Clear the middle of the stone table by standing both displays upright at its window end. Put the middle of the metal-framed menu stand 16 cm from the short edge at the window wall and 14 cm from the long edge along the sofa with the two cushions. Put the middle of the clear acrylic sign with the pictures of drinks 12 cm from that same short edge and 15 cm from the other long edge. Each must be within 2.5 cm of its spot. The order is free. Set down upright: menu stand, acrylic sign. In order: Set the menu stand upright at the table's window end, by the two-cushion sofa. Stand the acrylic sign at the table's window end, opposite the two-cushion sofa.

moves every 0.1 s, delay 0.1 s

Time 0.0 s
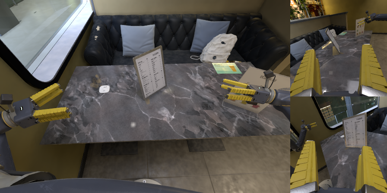C551 R591611352407507536535543583110e654611245 L422602327582507557557504418110e394652230

hold
L506499508498500501500
L515498520495500504500
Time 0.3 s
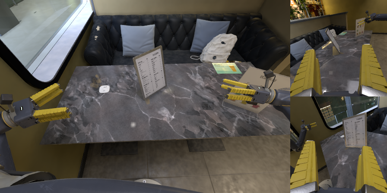C551 R591611352407507536535543583110e654611246 L423602328582508557557504418110e394652231

L523496533493500506500
L528495540491499508500e481490552
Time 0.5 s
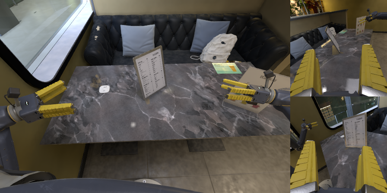C551 R591611352407507536535543583110e654611245 L428601335582514556556502417110e390651239

L532495544490499509500e482486560
L533495545490499509500e483481565
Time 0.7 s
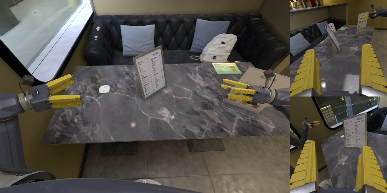C551 R591611352407507535535543583110e654611245 L435600344580523555557499418110e386648252

L532494545489499509500e486477567
L532494545489498509492e490474568
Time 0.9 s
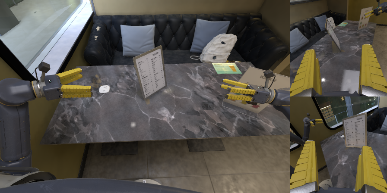C551 R591611352407507535535543583110e654611246 L442599354578533553557496418110e383643266

L533494546490498509500e496471568
L532495545490499509487e502468567
